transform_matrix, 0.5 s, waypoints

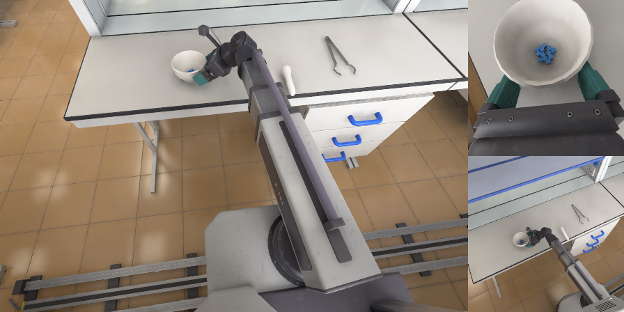R 661 187 38, 31 71 -64, 91 -41 0, 94. Camera 20 161 547, 48 -6 -88, -13 -99 0
matrix: 0.258 0.914 0.314 0.661 0.581 -0.406 0.706 0.187 0.772 0.001 -0.635 0.038; gripper: 0.094

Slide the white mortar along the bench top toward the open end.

matrix: 0.205 0.946 0.250 0.667 0.600 -0.323 0.732 0.315 0.773 0.000 -0.634 0.039
